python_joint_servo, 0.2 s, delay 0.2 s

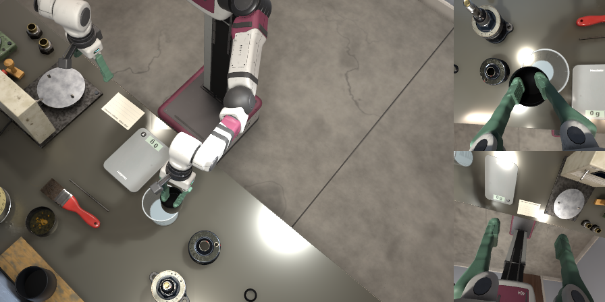R joints 114 6 7 -156 114 -158, 528 17 1248, 0 0 -100, 0 -100 0, 100. L joints 58 44 49 -148 90 1, 632 389 1068, 40 9 -91, 23 -97 0, 21. Torso joints 806. Camera 848 693 2321, -32 -21 -92, -65 76 5
right.servo_j([1.981, 0.098, 0.118, -2.729, 1.997, -2.762])
right.gripper.move(0.100)
left.servo_j([1.020, 0.767, 0.855, -2.586, 1.570, 0.025])
left.gripper.move(0.021)
torso.move(0.806)

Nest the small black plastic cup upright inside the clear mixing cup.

right.servo_j([1.986, 0.096, 0.109, -2.728, 1.993, -2.763])
left.servo_j([1.111, 0.691, 0.715, -2.651, 1.498, -0.012])
left.gripper.move(0.024)
